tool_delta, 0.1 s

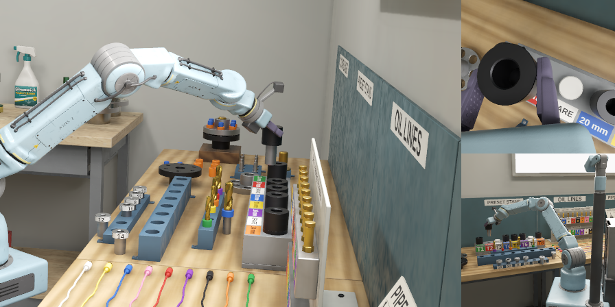R 141 336 1980, 71 58 40, 49 -1 -87, 53. Base. Camera 563, 1 20 98, 100 -6 0

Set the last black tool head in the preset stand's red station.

R484506535507501497490 B500500500
